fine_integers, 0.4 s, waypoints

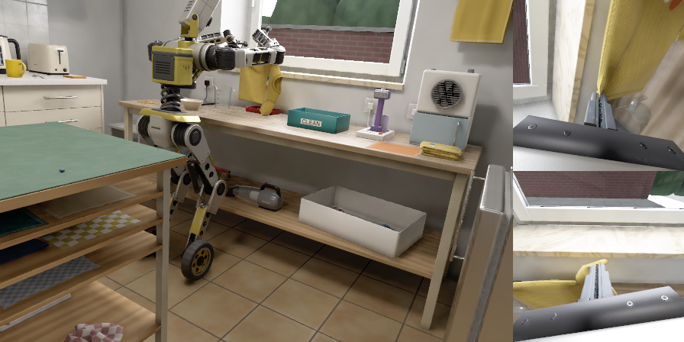R 690 -98 1167, 93 1 -37, 10 -97 22, 3. L 689 137 1103, 76 1 -64, -64 -1 -76, 2. Base. Camera -1413 -1326 1121, 82 50 -28, 54 -84 8
68963,-9844,116679,24825,3195,16803,279,68897,13650,110301,-17142,16896,-7856,245,0,0,0

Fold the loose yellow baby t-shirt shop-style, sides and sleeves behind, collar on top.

65041,-9886,116065,25321,3298,16146,90,64916,13633,109631,-17502,17228,-7519,16,-23,-1,0
